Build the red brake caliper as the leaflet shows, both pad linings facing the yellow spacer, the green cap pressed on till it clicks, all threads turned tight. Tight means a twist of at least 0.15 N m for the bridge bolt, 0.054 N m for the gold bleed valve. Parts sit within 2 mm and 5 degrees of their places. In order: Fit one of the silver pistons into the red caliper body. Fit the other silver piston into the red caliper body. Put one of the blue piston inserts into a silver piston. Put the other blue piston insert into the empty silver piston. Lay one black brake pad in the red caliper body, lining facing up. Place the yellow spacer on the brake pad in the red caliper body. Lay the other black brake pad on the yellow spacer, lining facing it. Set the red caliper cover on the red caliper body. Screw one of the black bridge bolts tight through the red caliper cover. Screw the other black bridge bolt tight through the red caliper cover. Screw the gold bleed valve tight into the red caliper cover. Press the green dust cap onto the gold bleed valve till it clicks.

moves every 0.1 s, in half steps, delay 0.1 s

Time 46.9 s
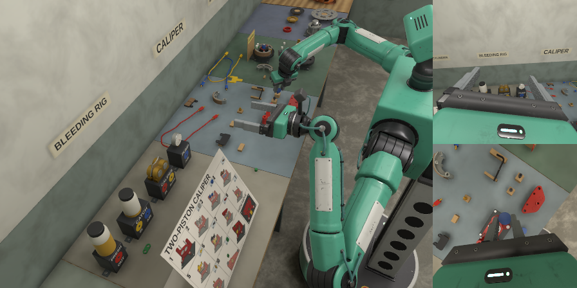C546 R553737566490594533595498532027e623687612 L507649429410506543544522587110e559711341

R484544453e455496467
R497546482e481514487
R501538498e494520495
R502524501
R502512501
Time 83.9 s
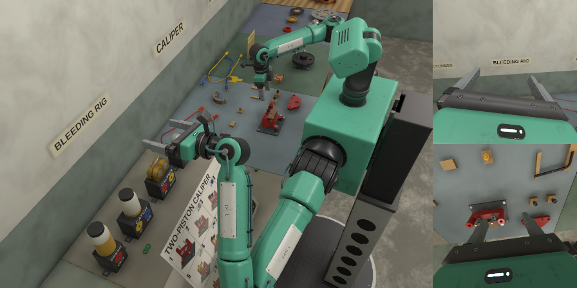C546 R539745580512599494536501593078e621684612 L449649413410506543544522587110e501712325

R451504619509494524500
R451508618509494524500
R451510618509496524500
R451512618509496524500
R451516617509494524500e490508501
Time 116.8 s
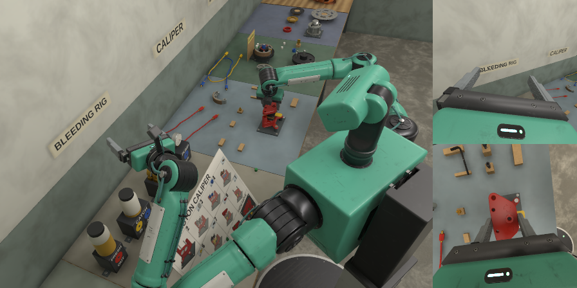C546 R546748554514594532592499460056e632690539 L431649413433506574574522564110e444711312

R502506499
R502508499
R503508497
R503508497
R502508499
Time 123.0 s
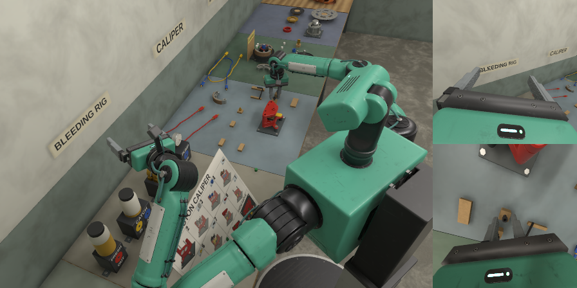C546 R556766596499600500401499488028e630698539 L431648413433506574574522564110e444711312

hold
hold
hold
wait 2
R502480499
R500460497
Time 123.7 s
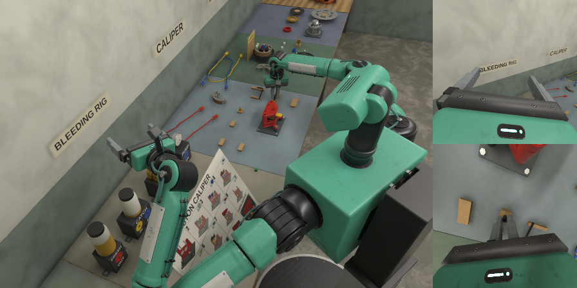C546 R556766595500600500401500488011e630697539 L431649413433506574574522564110e444711312

R501434494
R501416489500498500500
R495402471500478500500
R488404450500458500500
R479416429499442498500
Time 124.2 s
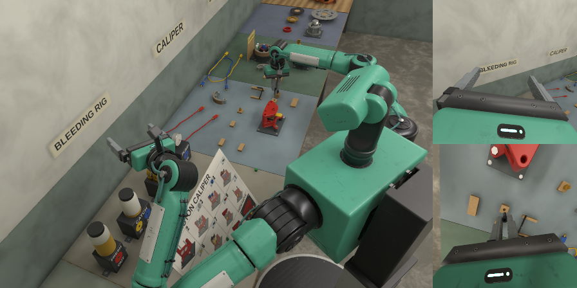C546 R555746591499600500403499477011e634688539 L431648413433506574574522564110e444711312

R476432416499436498500
R474458410499436498500
R475484415497442500500
R481508435498462501500
R490522462498480501500
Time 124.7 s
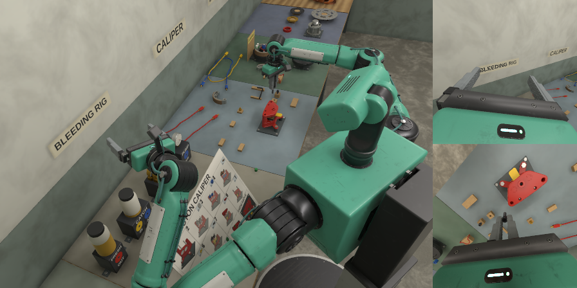C546 R548735570500600500428500430011e636685539 L431648413433506574574522564110e444711312

R497524484
R501518494500498500500e496504501
R502512499e496498501 Le500500500
R502506499
hold
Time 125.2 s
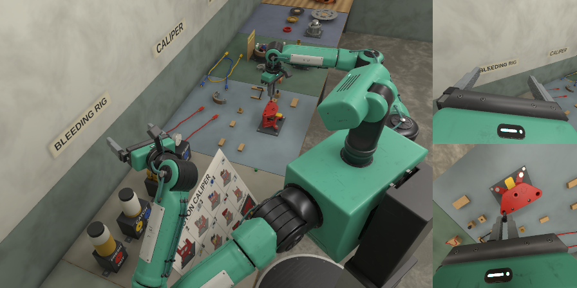C546 R547740567500600500432500427011e636686539 L431649413433506574574522564110e444712312

hold
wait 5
R503500500
R504504502502500499500
R504508502
R503510500
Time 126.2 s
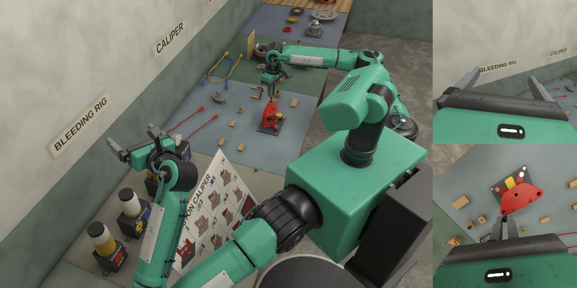C546 R547741567501600500432501427011e636686539 L431649413433506574574522564110e444712312

R503510500
R503510500
R502508499
R502508499
R502508499
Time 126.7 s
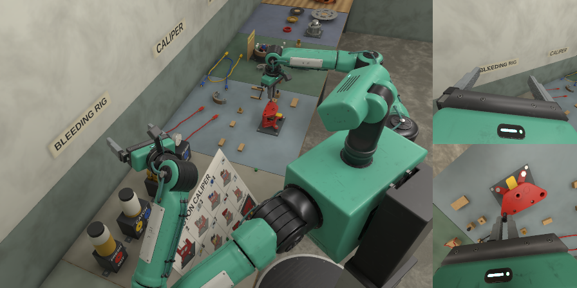C546 R547744567501600500432501427011e636688539 L431649413433506574574522564110e444712312

R502510499
R502510499
R502510499
R502510499
R502510499
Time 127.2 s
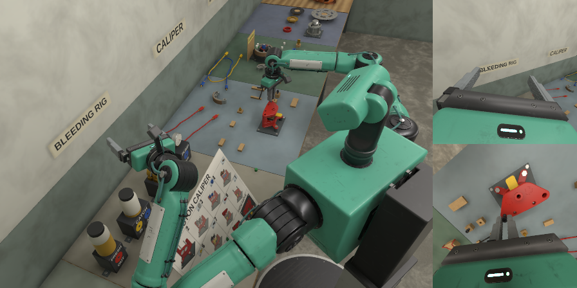C546 R547747567501600500432501427011e636689539 L431649413433506574574522564110e444712312

R503508500
R503508500
R502508499
R502498499
hold
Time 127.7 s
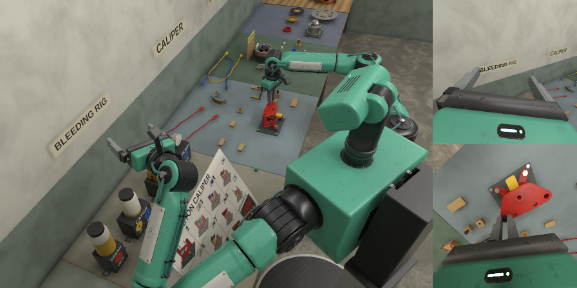C546 R547748567501600500432501427011e636690539 L431648413433506574574522564110e444712312

hold
hold
hold
hold
R503498500500508500500
R502500499500550500500
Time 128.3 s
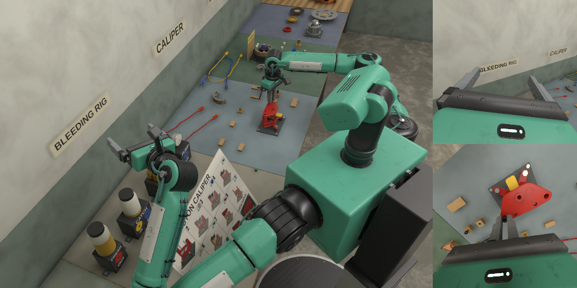C546 R547748567501600500430501428011e636690539 L431649413433506574574522564110e444712312

R502500499501594502500
R502500499501614502500
R502500499500620500500
R502500499498622501500
R500500497501622502500e500498500
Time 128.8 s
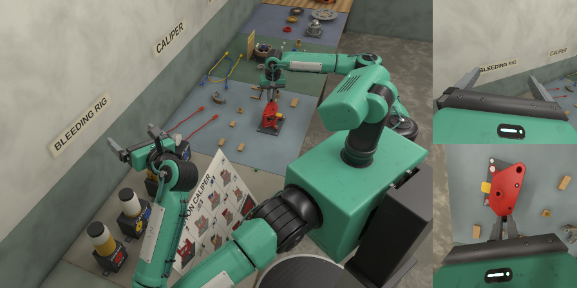C546 R547748568501600500402501519011e636691539 L431648413433506574574522564110e444712312

R500500497500620500500
R499500498500620500500
R499500498500620500500
R499500498501620502500
R499500498501622502500e500498500
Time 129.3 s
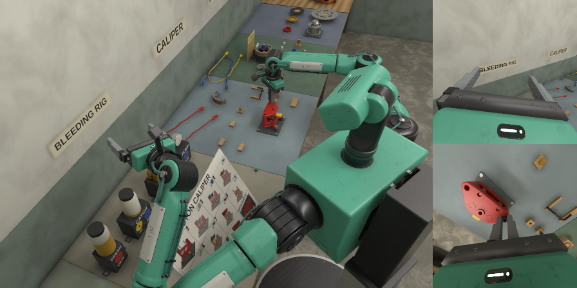C546 R548748567501600500473500596011e637691539 L431648413433506574574522564110e444712312

R498500501501622502500
R498500501501622502500
R498500501501622502500
R498500501501622502500
R500500503501620502500e500496500
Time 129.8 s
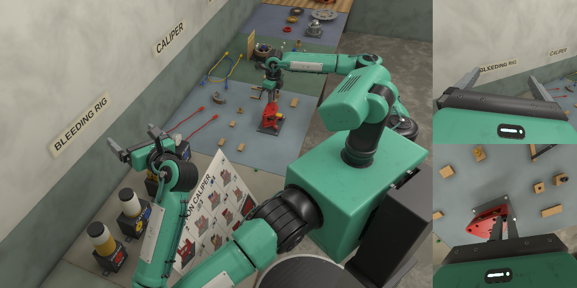C546 R548748567500600499575500567011e637691539 L431648413433506574574522564110e444711312

R500500503501620502500
R500500503502622499500
R500500503502622499500
R500500503501620502500
R503500503501622502500
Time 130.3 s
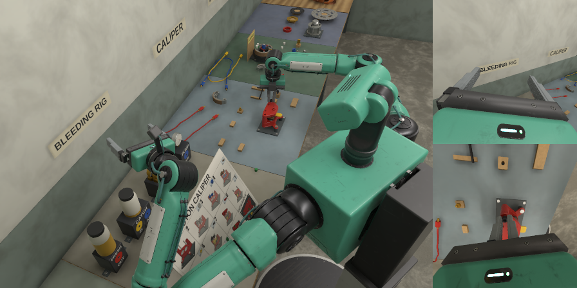C546 R547748567500600500593500464011e637691539 L431649413433506574574522564110e444712312

R503500503500622500500e496498501
R503500503502622499500
R503500503502612499500
R504498502500572500500
hold
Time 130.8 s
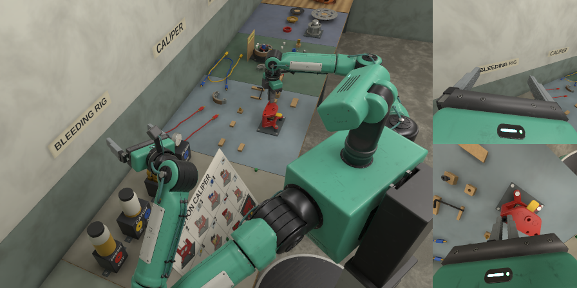C546 R547749567500600500523500403011e636691539 L430649413433506574574522564110e444712312

hold
hold
R504498502500500500511
hold
hold
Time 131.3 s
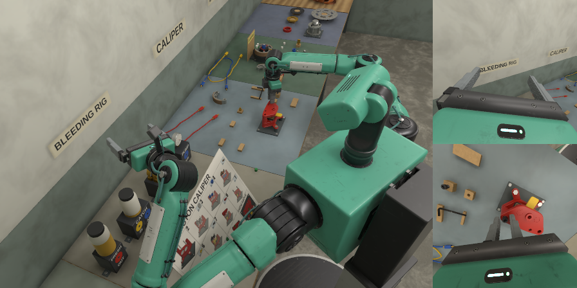C546 R547749567500600500520500402022e637691539 L431649413433506574574522564110e444712312

hold
R502498499501472502500
R502498499501426502500
R502498499500392500500
R502498499500382500500e496492501
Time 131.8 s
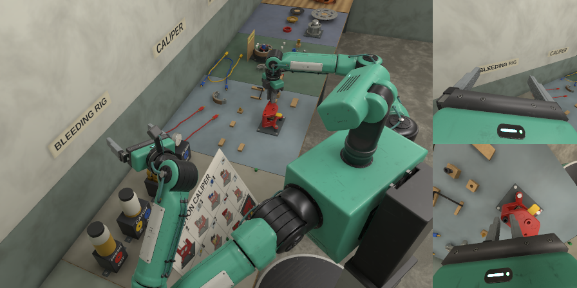C546 R547748568500600500562500421022e637691539 L431648413433506574574522564110e444712312

R502498499500380500500
R503498497501380502500
R503498497501378502500
R502498499500378500500
R502498499500380500500
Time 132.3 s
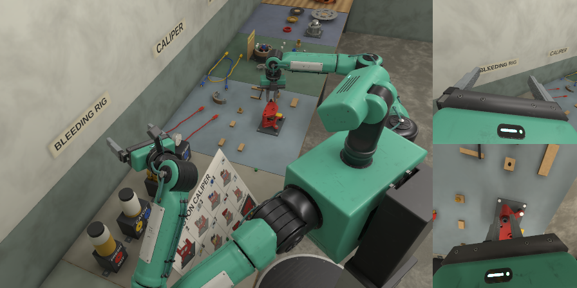C546 R547748567500600500600500509022e637691539 L431648413433506574574522564110e444711312

R502498499500378500500
R503498500501378502500e496496501
R502498499501380502500
R502498499501380502500
R503498497500378500500
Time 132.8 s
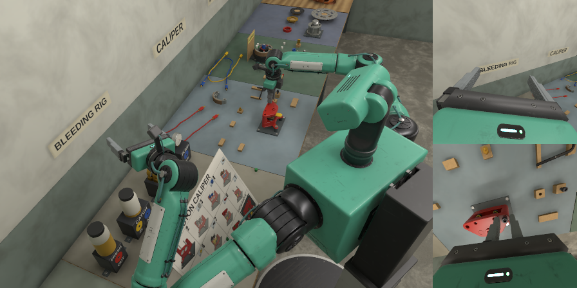C546 R547748567500600500526500597022e637690539 L431649413433506574574522564110e444712312

R503498500500378500500
R502498499500378500500
R502498499500380500500e496492501
R502496499500380500500
R502496499500380500500
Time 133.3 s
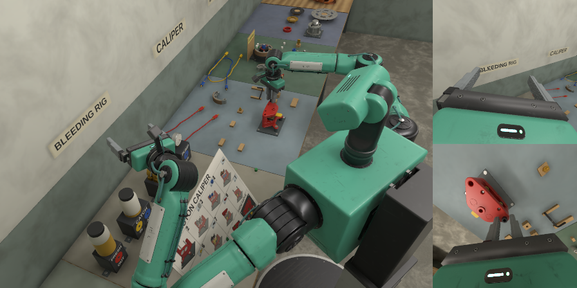C546 R547748567500600500425500566022e637690539 L431649413433506574574522564110e444712312

R502498499500380500500
R502498499500380500500
R502498499500378500500
R502498499500378500500
R504498499500378500500
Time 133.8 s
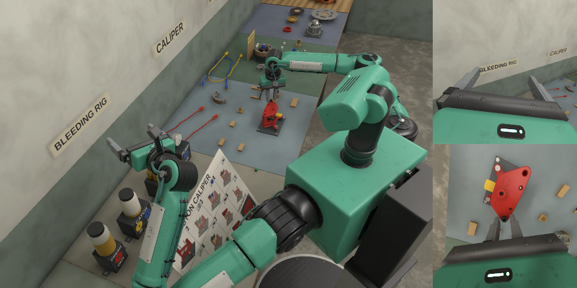C546 R547748567500600500407500462022e636690539 L431648413433506574574522564110e444711312

R504498499500406500500e496496501
R502498499500452500500
hold
hold
hold
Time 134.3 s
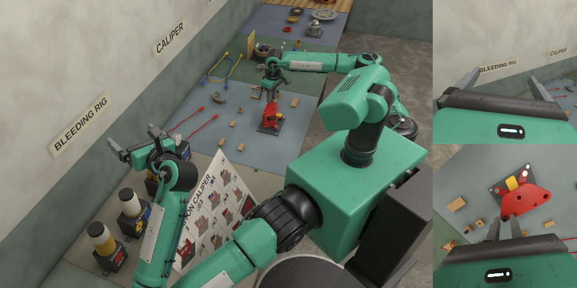C546 R547748567501600500432500427022e636690539 L431649413433506574574522564110e444712312

R503498500500500500478
hold
hold
hold
R503498497500528500500
R503498497500574500500
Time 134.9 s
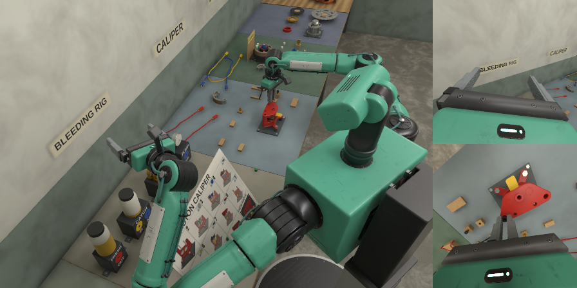C546 R547748567501600500431500428011e636690539 L431649413433506574574522564110e444712312

R503498497500608500500
R502498499500620500500
R502498499500620500500e496496501
R502498499500620500500
R502498499500620500500
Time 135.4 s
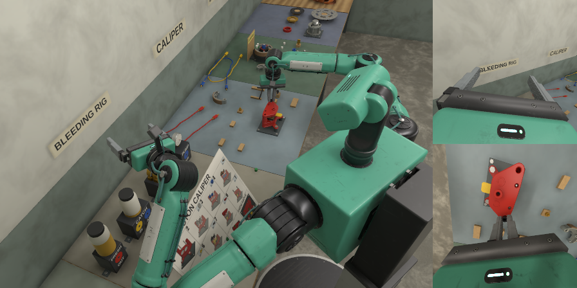C546 R547748567501600500402501519010e636690539 L431648413433506574574522564110e444712312

R500498497500620500500
R500498497500620500500
R500498497500622500500
R499498498500620500500
R500498500500620500500e496494501
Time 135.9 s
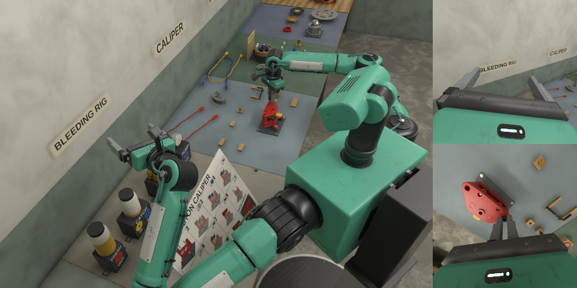C546 R548748567500600499474501596010e637691539 L431648413433506574574522564110e444711312

R500498500500620500500
R500498500501622502500
R500498500502622499500
R500498500500622500500
R500498500501622502500
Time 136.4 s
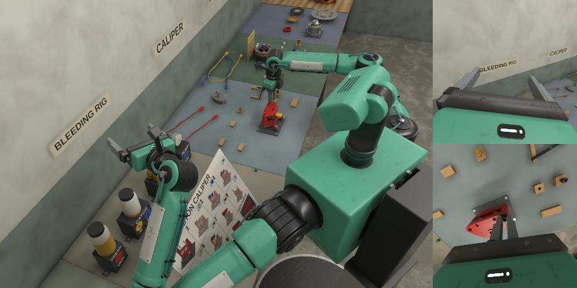C546 R548748567500600499574500567010e637690539 L431648413433506574574522564110e444711312

R500498500503622500500
R501498502500620500500e496494501
R501498502500620500500
R501498502500622500500
R501498502502622499500
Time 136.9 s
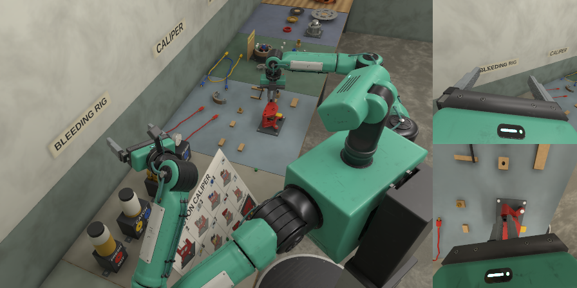C546 R547748567500600500593500464010e637690539 L431648413433506574574522564110e444711312

R501498502502622499500
R503498500500622500500
R503498500500594500500
R503498500500546500500
hold
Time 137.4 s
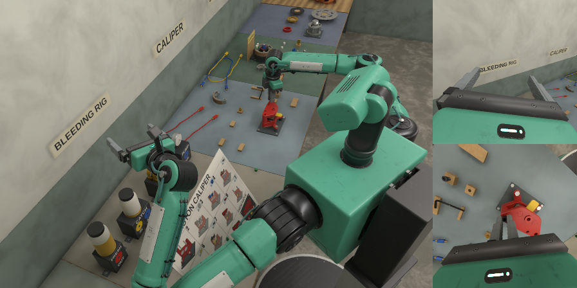C546 R547748567500600500523500403010e637691539 L430649413433506574574522564110e444711312

hold
R503498500500500500511
hold
hold
hold
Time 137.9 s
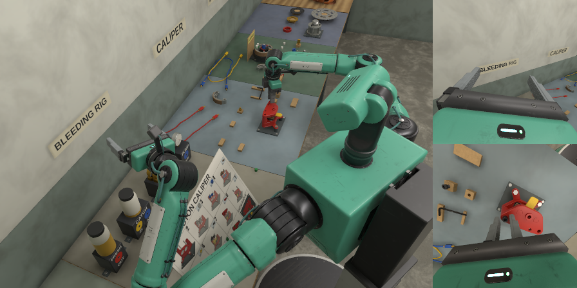C546 R547748567500600500521500402021e637691539 L431649413433506574574522564110e444711312

R502498499500492500500
R502498499500450500500
R502500499501406502500e496498501
R502500499501384502500
R502498499500380500500
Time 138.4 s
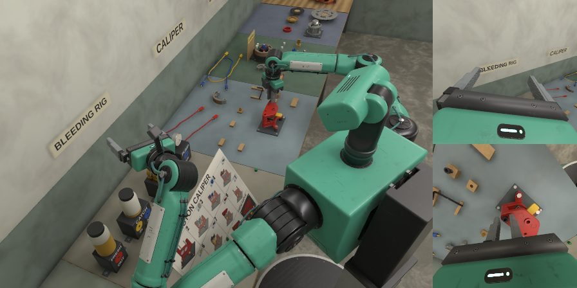C546 R547748567500600500562500421021e637691539 L431648413433506574574522564110e444712312

R503498497500378500500
R502498499500380500500
R502498499501380502500e500496500
R502498499501380502500
R503498500500380500500
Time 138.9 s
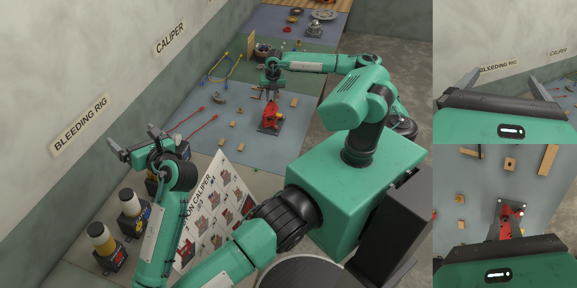C546 R547748567500600500598500520021e637690539 L431649413433506574574522564110e444712312

R503498497500380500500
R502500499500380500500
R502500499500378500500e497498500
R502498499500378500500
R502498499501380502500
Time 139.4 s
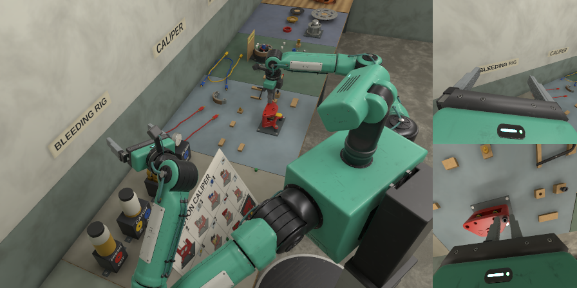C546 R547748567500600500536500593021e636690539 L431648413433506574574522564110e444712312

R502500499498380501500
R503498500500378500500
R502498499500378500500
R503498497500378500500e496496501
R502498499500380500500
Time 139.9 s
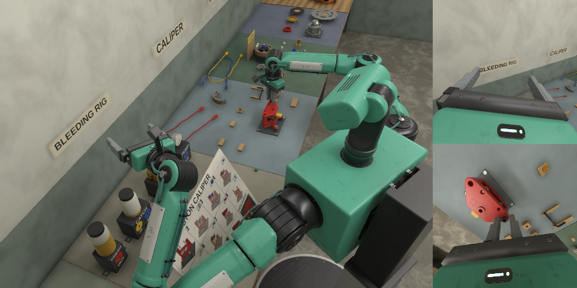C546 R547748567500600500425500566021e636690539 L431649413433506574574522564110e444712312

R503496500500380500500
R502498499500380500500
R502498499498378501500
R502500499500378500500e496494501
R503498500500386500500
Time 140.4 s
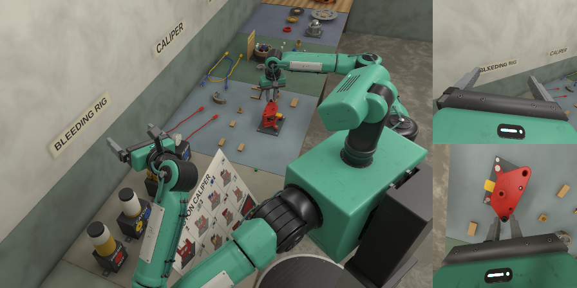C546 R547748567500600500407500462021e636690539 L431649413433506574574522564110e444712312

R502498499500428500500
hold
hold
hold
R503498497500500500478
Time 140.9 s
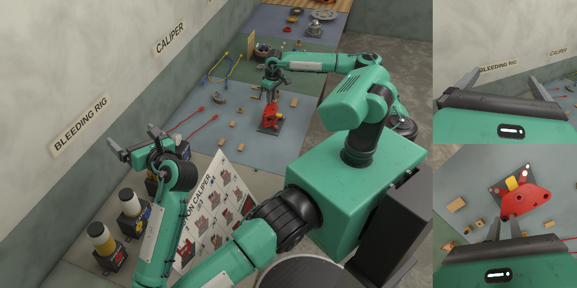C546 R547748567501600500432500427021e636690539 L431649413433506574574522564110e444712312

hold
hold
R502498499
R502498499500526500500
R502498499500574500500
